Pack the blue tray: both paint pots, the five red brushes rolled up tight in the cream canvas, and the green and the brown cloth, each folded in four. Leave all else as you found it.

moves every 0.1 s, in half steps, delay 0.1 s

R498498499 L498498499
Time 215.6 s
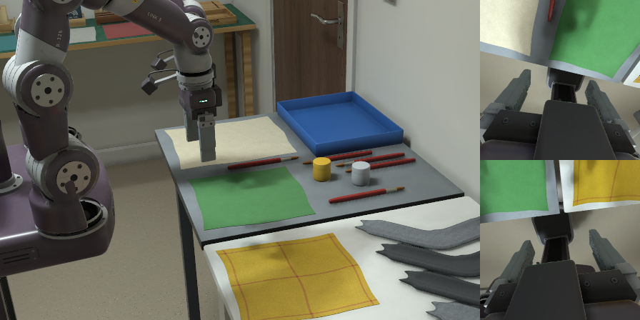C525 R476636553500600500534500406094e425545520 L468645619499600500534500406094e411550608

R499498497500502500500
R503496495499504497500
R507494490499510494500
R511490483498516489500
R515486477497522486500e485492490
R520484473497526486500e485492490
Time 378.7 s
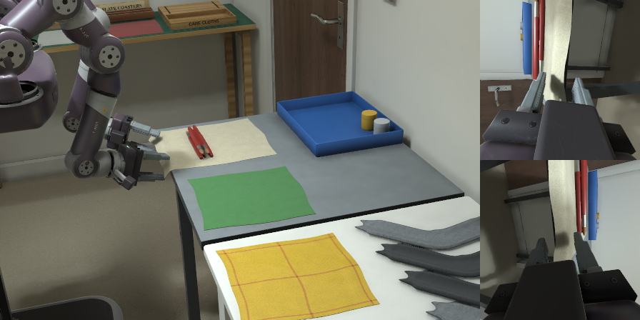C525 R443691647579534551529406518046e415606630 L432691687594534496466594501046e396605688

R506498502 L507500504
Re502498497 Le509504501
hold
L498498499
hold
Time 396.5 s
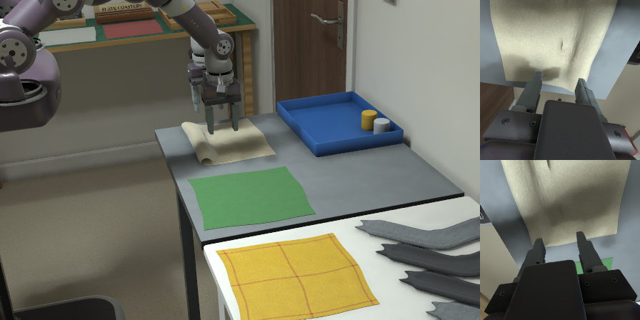C525 R481672657500600500596500527054e436566634 L468671698500600500404500473057e420563694

R479498496 L478498493 B510500500
R476500494 L476500494 B511500500
R474498493 L474498493 B512500499
R472498491 L472498491 B513500499
R472498491 L469498492 B514500500
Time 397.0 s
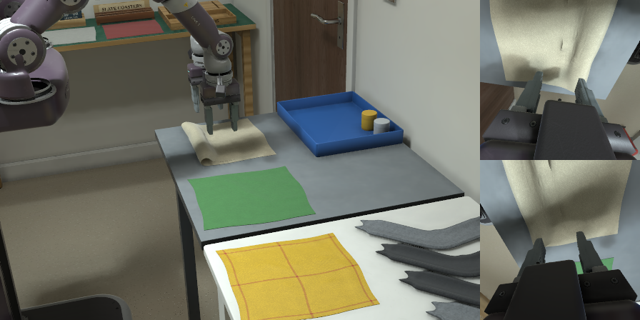C525 R480672657500600500596500527054e439562635 L468671697500600500404500473057e424560695

R468498491 L469498492 B515500500
R468498491 L469498492 B516500500
R466498490 L468500491 B516500500
R466498490 L465500491 B517500500
R463498490 L463498490 B517500499
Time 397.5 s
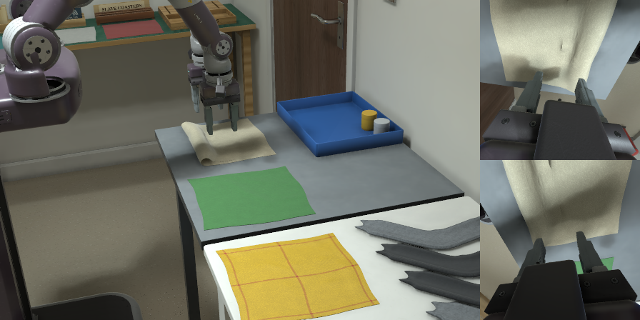C525 R480672657500600500596500527054e443558637 L468671697500600500404500474057e429556696

R463498490 L463498490 B517500499
R464500489 L463498490 B517500500
R464498489 L462498489 B518500500
R463498490 L463498490 B518500500
R463498490 L465498491 B518500500
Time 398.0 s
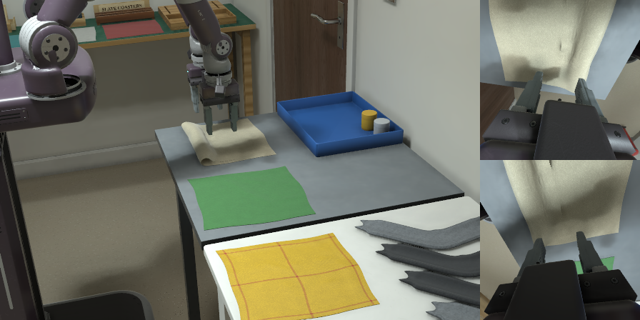C525 R480672657500600500596500527054e449554639 L468671697500600500404500474057e435552696

R464498489 L465500491 B517500500
R464498489 L466498490 B517500499
R465500491 L463498490 B517500499
R465500491 L465498491 B516500500
R469498492 L468500491 B515500500
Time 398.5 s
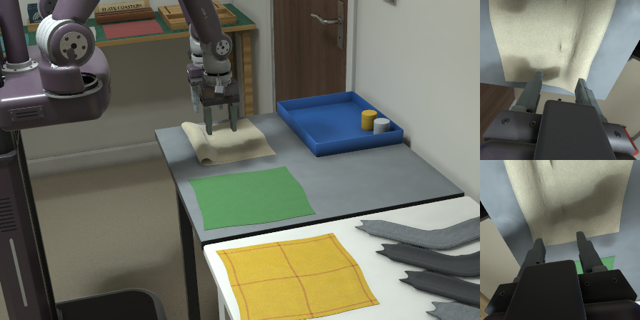C525 R480672657500600500596500526054e454551641 L468671697500600500403500474057e441549697

R470498490 L469498492 B515500500
R470498490 L469498492 B515500500
R472498491 L474498493 B513500500
R474498493 L474500493 B512500500
R476498494 L476498494 B511500500
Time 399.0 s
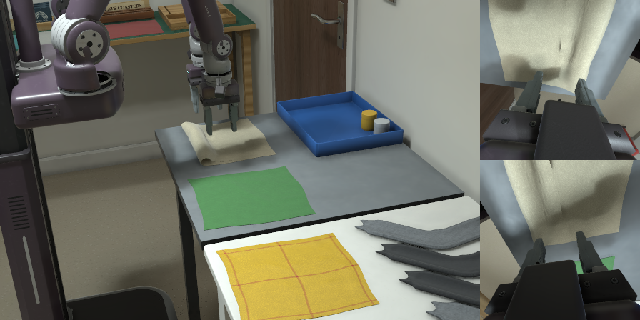C525 R480672657500600500596500527054e458549642 L468671697500600500404500474057e446547697

R477498495 L477498495 B511500500
R480500494 L482498495 B509500499
R483500496 L483500496 B508500499
R486498496 L486500496 B507500500
R486498496 L486498496 B506500500
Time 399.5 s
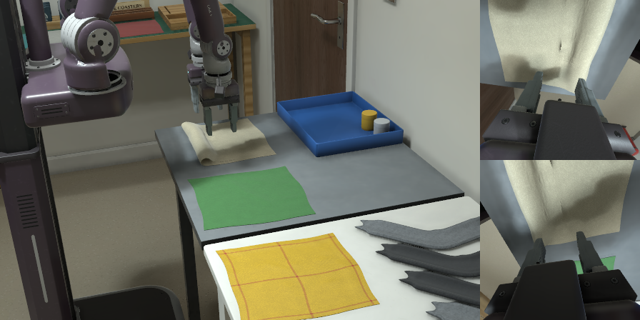C525 R480672657500600500596500526054e460548644 L468671697500600500403500474057e449546698

R489498498 L489498498 B504500500
R494498498
R496498499 L496498499 B501500500
hold
hold
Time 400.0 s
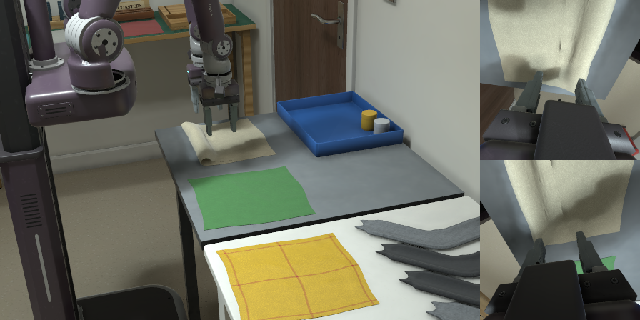C525 R480672656500600500596500526054e461548644 L468671697500600500403500474057e450546698

hold
R498500499
Re505500503 L498500499e507500500
Re510498507 Le513498499
Re515496510 Le518498498
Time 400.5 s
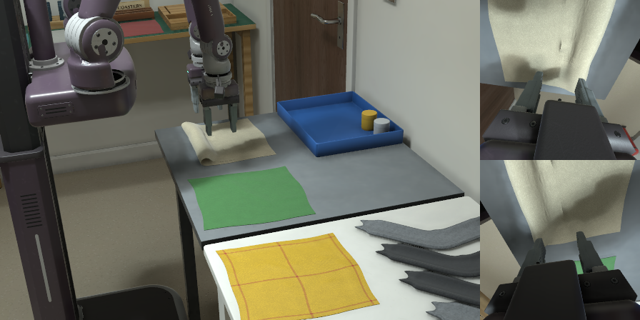C525 R480672656499600500596500526054e462547645 L468671697499600500403499474057e451546698

Re517496511 Le520498499
Re515496510 Le520496499
Re512496510 Le517496499
Re511496509 Le513496499
R499496502e507496507 L497498501e510496499
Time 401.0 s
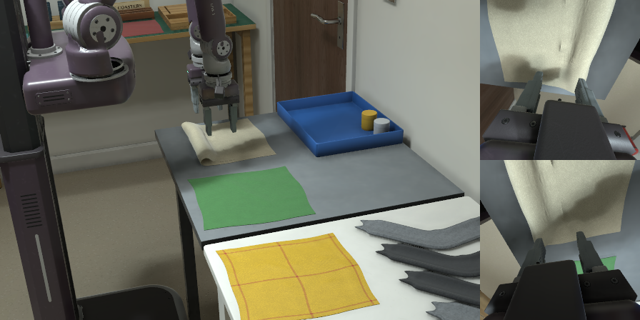C525 R480672656499600500596501526054e466546647 L468671697499600500403499474057e456545697

Re505496503 L497496501e507496500
R498498499e503498502 Le504498501
Re501502498
Re500500500 Le500500500
L498498499
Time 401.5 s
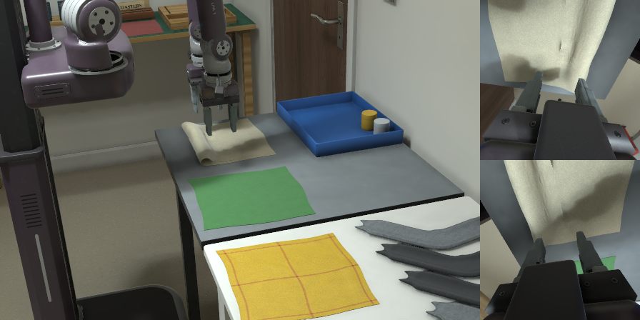C525 R480672656499600500596500526054e466546648 L468671697499600500403499474057e457544697

hold
R496500499 L497500498
R492502502503500499500 L495502497499500497500
R485506505507500497503 L490506493496500495500
R478510507508500495500 L483510489494500494500
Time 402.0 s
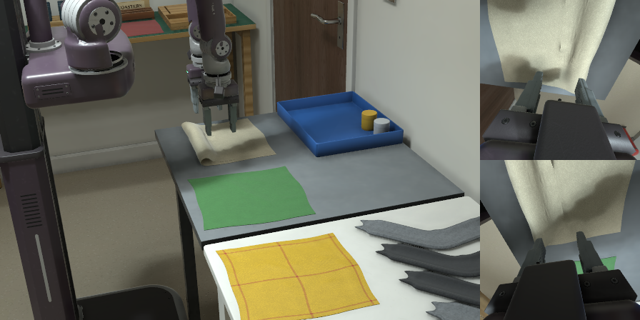C525 R479672657500600502596500526054e465547647 L467671697500600500403500474057e457545696

R471512508510498495503 L478514486492500490503
R467516510513498494500 L473518483489500488500
R466518511513498494500 L473520483492500487500
R466522509513498494500 L476522482492500487500
R472526506510500495500e460534477 L481528485492500490500
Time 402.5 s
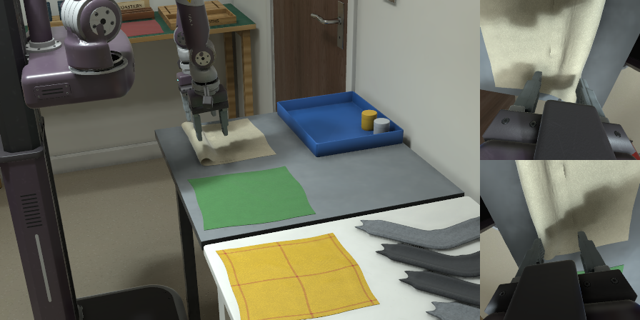C525 R472677660505599511596492527058e449554639 L462676692510599493404508474060e458550695

R481530504507500497500 L487532491
R489534502 L492534497
R494534501 L497532501
R497528498e518522512 L500526500
R498518499 L497518501
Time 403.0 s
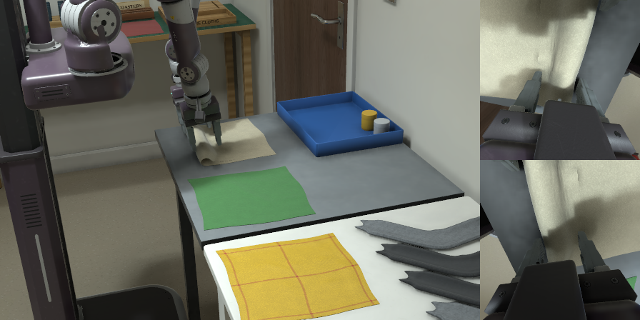C525 R469685661506599515596490527058e449562640 L460685691513599490404510473060e461559695

R498508499 L497508501
R497502498
hold
hold
hold
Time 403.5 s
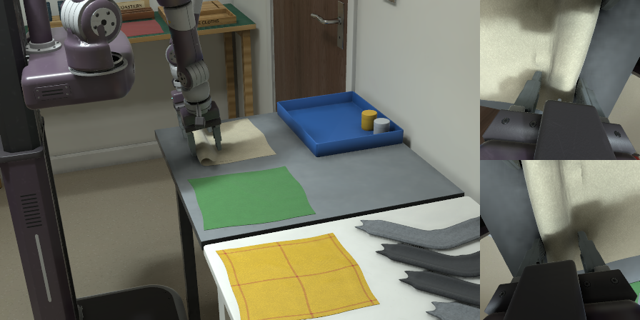C525 R468687660507599515596489527058e449563640 L460686691513599490404510473060e461561695

hold
L498500499
L498502499
Le461498508
Le458498509
Le458498509
Le458496509
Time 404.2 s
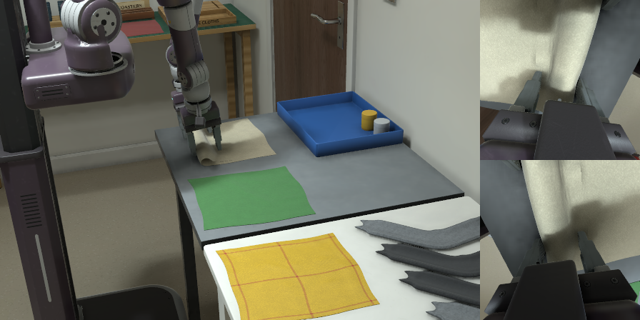C525 R468687660507599515596489527058e449563640 L460687691513599490404510473060e461561695

Le458496509
Le458496509
Le458496509
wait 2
R497500501500500500497 L497498501498500499496
hold
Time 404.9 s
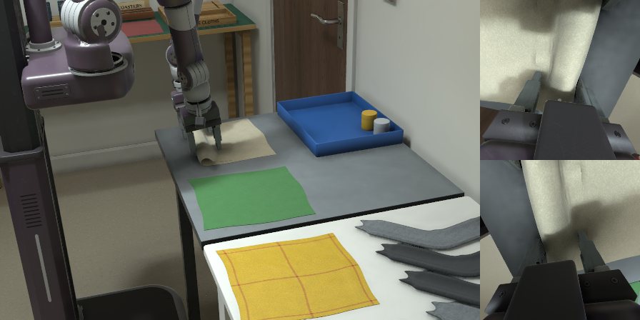C525 R468687660507599515596489527058e449563640 L460687691513599490404510473060e461561695

R497500501500500500496 L497500501501500498496
L496500499501500498496
R497500498500500500496
L496498499500498500496
R497498501500500500496
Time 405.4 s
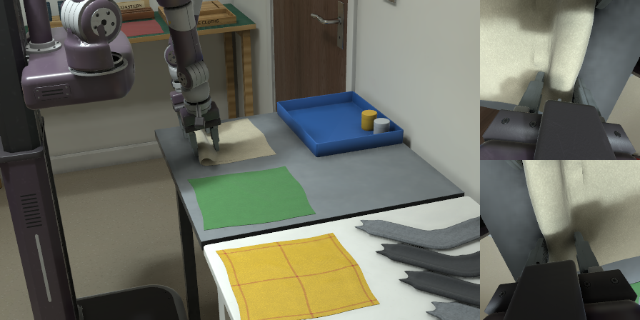C525 R468687660506599515596490527047e449563640 L459687691514599490404511473047e461561695

R497498501 L497498501500500500496
R497500498500500500497
L497498501500500500497
hold
R497498501501500498496 L498500499500500500496
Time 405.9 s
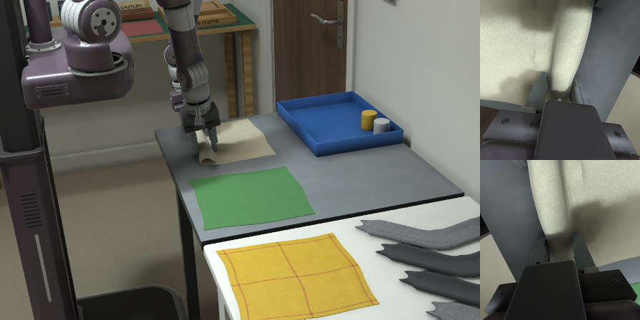C525 R468687660506599515596490527040e449563640 L459687691514599490404511473041e461561695

hold
R498500499500500500496 L498498499500500500496
hold
hold
R497500501500500500496 L498502499500500500497
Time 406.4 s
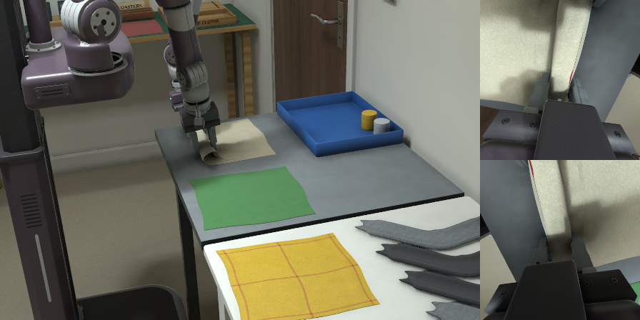C525 R468687660507599515596489527035e449563640 L459687691514599490404511473034e461561695

hold
hold
L497500501
hold
hold
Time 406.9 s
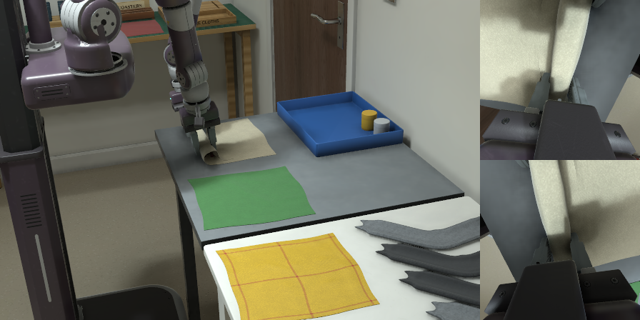C525 R468687660507599515596489527034e449563640 L459687691514599490404511473033e461561695

hold
hold
hold
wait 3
R498502499499500504500 L498502499499500502500
R498502499500502507500 L498502499498500506500
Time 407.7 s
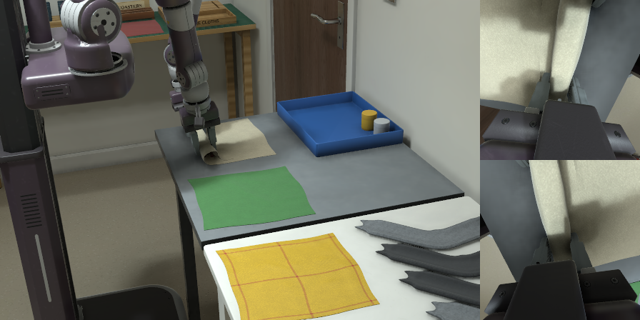C525 R468687660506599515596490527034e450563640 L459687691514599490404511473034e461561695

R498500499497502512500 L500500500497500512500
R500500500495500518500 L500500500496500517500
R500500500495500523500 L500500500493500522500
R500500500494500524500 L500500500494500524500
R499500502494502524500 L502500501495500523500
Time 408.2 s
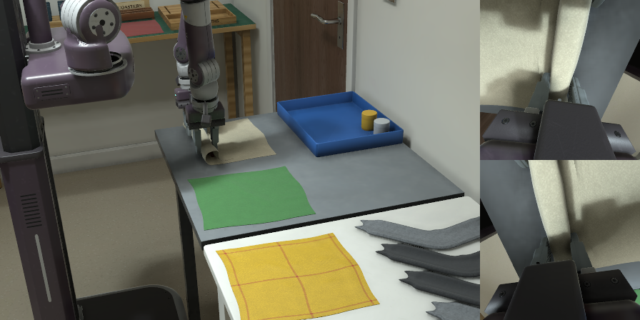C525 R469686660491599511596506527034e465560648 L459686691498599485404495473034e464560698

R499500502493502522500 L500500500494500520500
R500500500494500520500 L501500498494498520500
R497500501495500518500 L500500500495498518500
R497498501495500518500 L500500500495500518500
R498498499496500521500 L500500500494500520500
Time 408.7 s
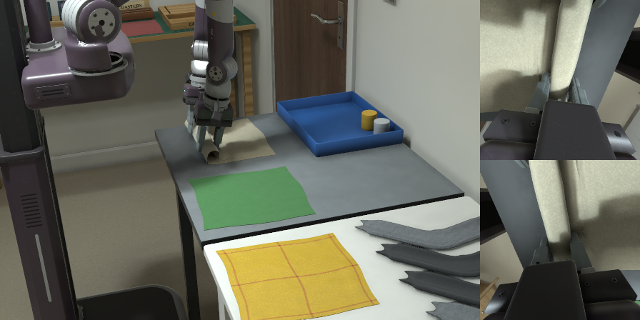C525 R469686661474596506594523526034e477561653 L460686691482596481406477473034e468560702

R498496499494500524500 L500498500495500523500
R500496500493500526500 L502496501494500524500
R500494500493500526500 L502496501493500526500
R503494499494500524497 L499496502493500526500
R503494499494500524500 L499494502494500524500
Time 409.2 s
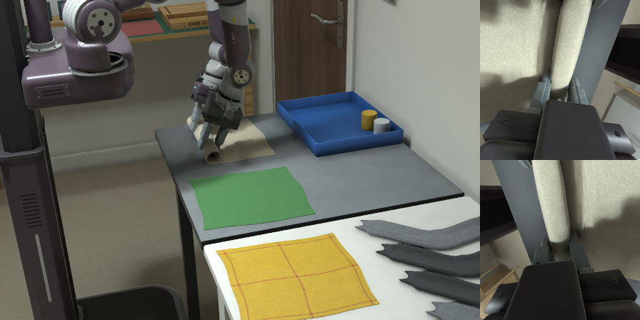C525 R470685661453588501586545524028e482566652 L461685691461589475414455476031e469565705

R500494500494500524500 L500494500494500524500
R498496499494500520500 L500496500495500518500
hold
hold
R497498501501500498503 L498498499500500500500
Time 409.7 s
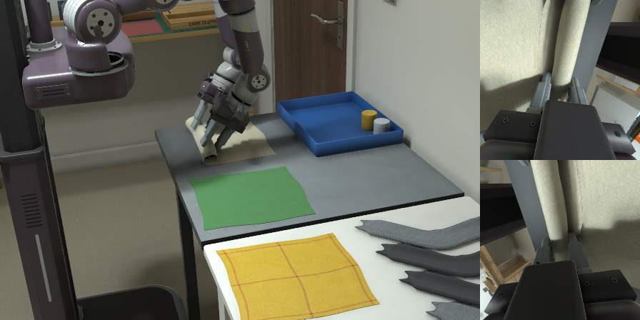C525 R470684661442581498579557522029e484571651 L461684692450582472420444478031e470570706

hold
R500498500500500500500
hold
hold
hold
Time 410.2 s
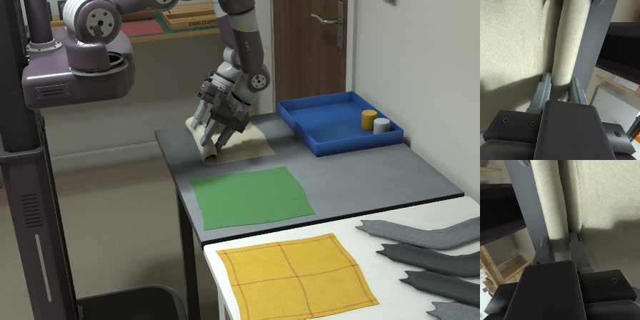C525 R470684661442581498579557522032e484571651 L461684692450582472420444478031e470570706

hold
hold
R498498499500500500496 L498498499500500500496
hold
R498498499500500500497
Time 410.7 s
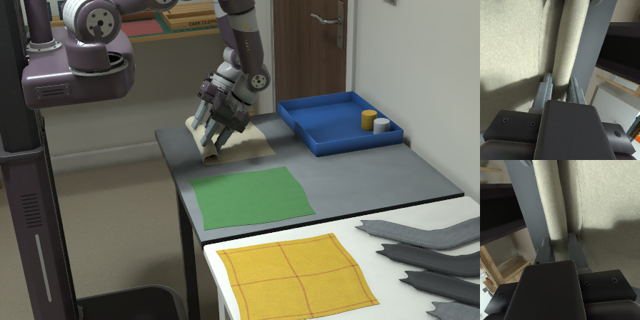C525 R470684661442581498579557522028e484571651 L461684692450582472420444478027e470570706

hold
hold
hold
hold
hold
R498500499500500500503
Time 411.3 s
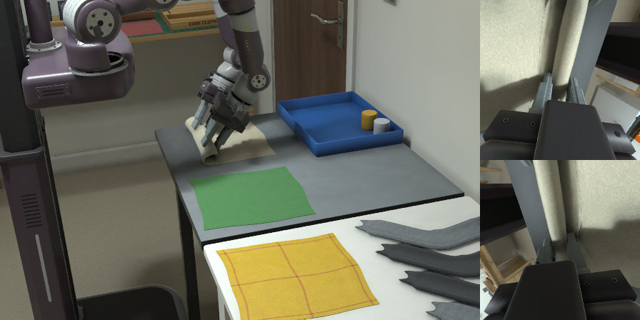C525 R470684661442581498579557522025e484571651 L461684692450582472420444478027e470570706

hold
hold
R497498501500500500497
hold
hold
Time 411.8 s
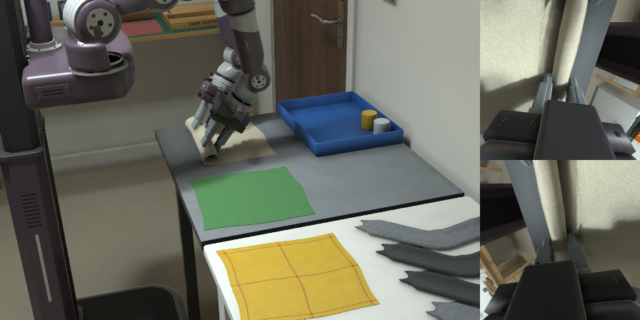C525 R470684661442581498579557522025e484571652 L461684692450582472420444478027e470570706

hold
hold
hold
R498498499500500500503
hold
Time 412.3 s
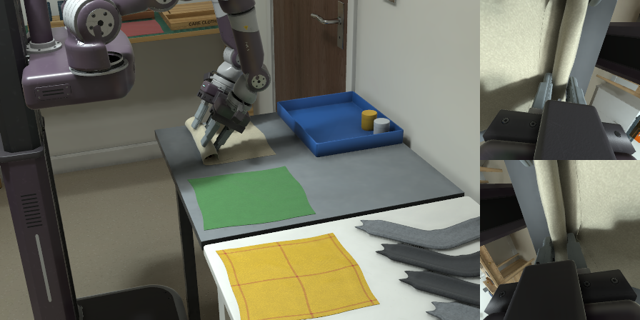C525 R470684661442581498579557522025e484571651 L461684692450582472420444478027e470570706

hold
R500498500501500498497
hold
R498498499500500500500
hold
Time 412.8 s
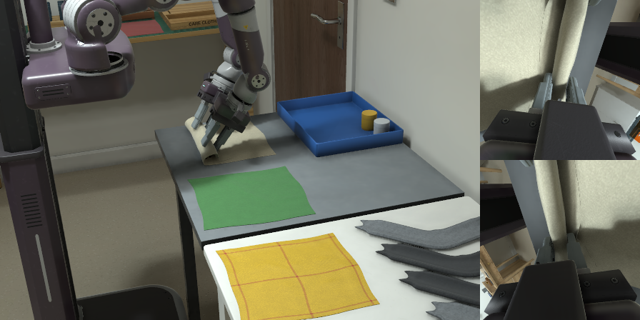C525 R470684661442582498579557523025e484571651 L461684692450582472420444478027e470570706

hold
hold
hold
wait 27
L498498499
hold
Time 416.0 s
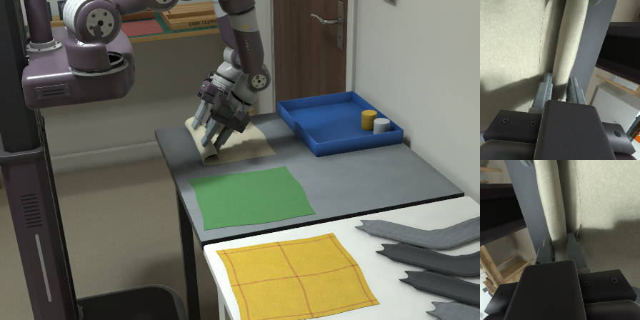C525 R470684661442581498579557522025e484571651 L461684691450582472420444478027e470570706

hold
R497500501500500500497 L498498499500500500496
hold
L498498499500500500497
R498498499
hold
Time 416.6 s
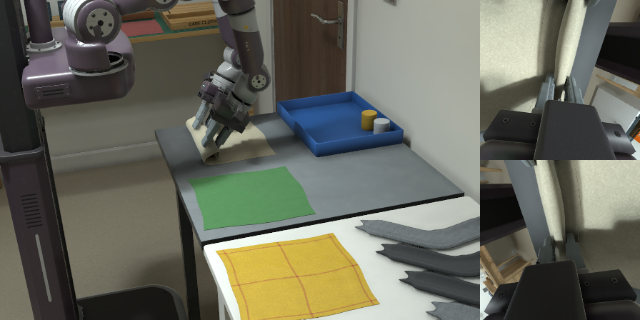C525 R470684661442581498579557522022e484571652 L461684691450582472421444478022e470570706

hold
hold
hold
hold
hold
hold
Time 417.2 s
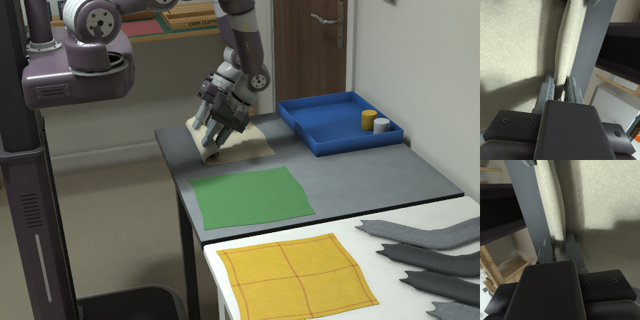C525 R470684661442581498579557522022e484571651 L461684691450582472421444478022e470570706

hold
hold
hold
hold
hold
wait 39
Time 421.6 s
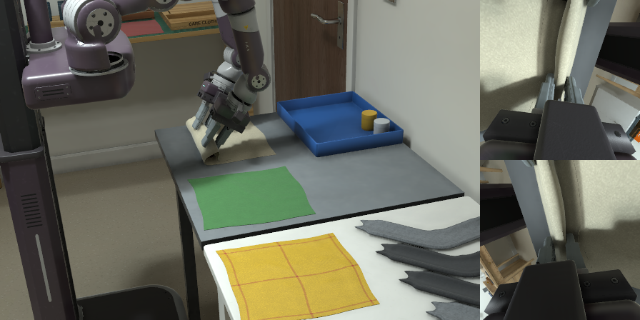C525 R470684661442581498579557522022e484571651 L461684691450582472421444478022e470570706

hold
R496494499500500500511 L496494499500500500512
R494490498498500499516 L494490498499500502516
R500480500 L500480500
R511472502500500500505 L509472504500500500506
R518464505 L518464505
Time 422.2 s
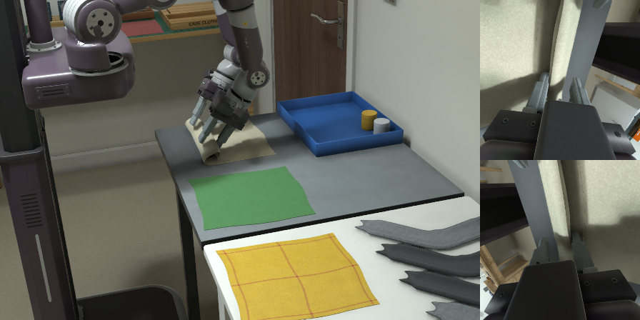C525 R471681661442582497579557522043e483568651 L462680692449581472421443478044e470567706

R520464506501500498500 L521464504501500498500
R517472504502500489500 L514470504504500491500
R508480503505500482504 L508480503505500482503
R502488501506500476500 L503488499506500476500
R498492499509500472500 L500492500509500472500
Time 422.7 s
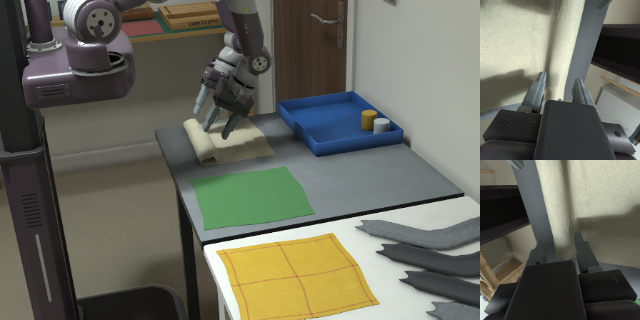C525 R474675662452588500585547524047e481558650 L465674693459588474415453476047e467558706

R498492499509500472500 L498492499509500472500
R500492500507500471500 L498492499507500471503
R499492502507500471500 L501492498507500471500
R497492501509500472504 L500492500507500471500
R498492499507500474500 L498490499507500474500
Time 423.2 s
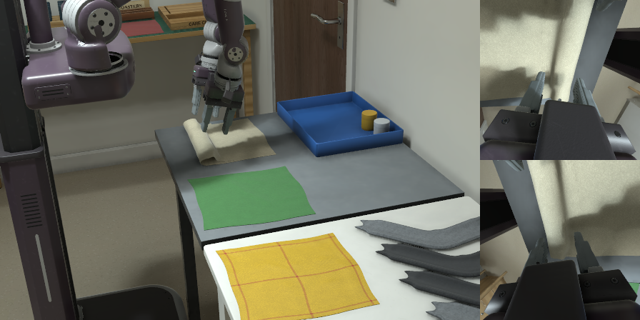C525 R474673662476597507594522526051e476549651 L466673692483597481406478473050e464548703

R500492500506500476500 L498490499506500476503
R500490500506500476500 L500492500506500476500
R500490500506500476500 L499492502509500475500
R498490499507500474503 L498490503510500473500
R495490497507500474500 L496488502510500470500
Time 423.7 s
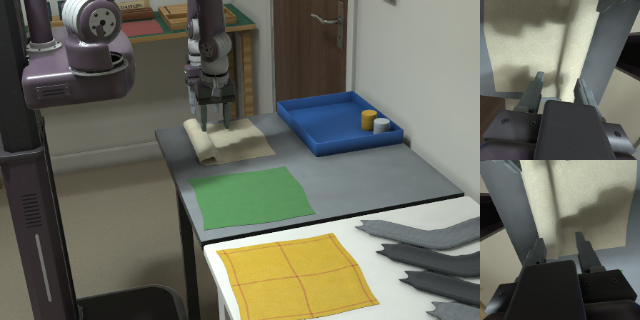C525 R475671663498599513596498527054e463545646 L467670692505599487404501473053e459544699

R493490496509500472500 L493488503510500470503
R495490497509500472500 L497488501509500472500
R498492499506496476503 L501492503508504477500
R504496501500490481500 L508494503508510484500
R512498503496482488500 L514498504509516489503
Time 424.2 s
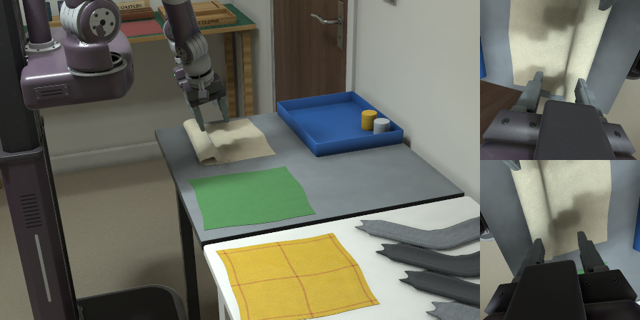C525 R476669662520596519592475529057e443549635 L467668693526596494406524477056e451543696

R518500505493476493500 L518500505510522495500
R520500506492474495503 L520500506510526499500
R520502506492474495500 L522500507509526501500
R521500504491474496500 L522500507509526501503
R523502505491476496500 L523502508511524502500
